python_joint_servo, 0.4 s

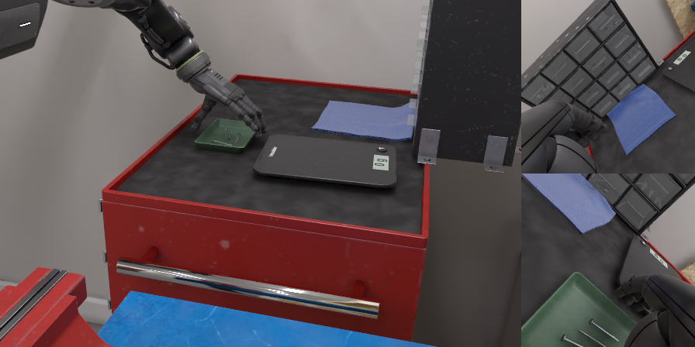R joints 98 -1 -117 97 -127 72 -67, 487 97 16, 5 0 -100, 100 -1 5, 81, tips 13 -22 96, 18 101 97, 3 102 98, -11 102 95, -24 98 77. L joints -4 116 27 124 97 -66 47, 439 295 288, 0 0 -100, -100 0 0, 81, tips 13 10 103, 18 -89 104, 3 -90 105, -11 -90 102, -24 -88 86. Torso joints 795. Camera 793 -891 401, -22 88 -41, 97 25 3
right.servo_j([1.710, -0.023, -2.047, 1.700, -2.217, 1.259, -1.166])
right.gripper.move(0.081)
right.move_thumb(0.013, -0.022, 0.096)
right.move_index(0.018, 0.101, 0.097)
right.move_middle(0.003, 0.102, 0.098)
right.move_ring(-0.011, 0.102, 0.095)
right.move_little(-0.024, 0.098, 0.077)
left.servo_j([-0.070, 2.019, 0.469, 2.163, 1.697, -1.145, 0.821])
left.gripper.move(0.081)
left.move_thumb(0.013, 0.010, 0.103)
left.move_index(0.018, -0.089, 0.104)
left.move_middle(0.003, -0.090, 0.105)
left.move_ring(-0.011, -0.090, 0.102)
left.move_little(-0.024, -0.088, 0.086)
torso.move(0.795)

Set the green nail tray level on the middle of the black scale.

right.servo_j([1.685, -0.021, -2.045, 1.693, -2.241, 1.264, -1.168])
right.move_thumb(0.013, -0.022, 0.097)
right.move_index(0.018, 0.100, 0.098)
right.move_middle(0.003, 0.101, 0.098)
right.move_ring(-0.011, 0.101, 0.096)
right.move_little(-0.024, 0.097, 0.078)
left.servo_j([-0.072, 2.017, 0.467, 2.167, 1.693, -1.142, 0.824])
torso.move(0.796)
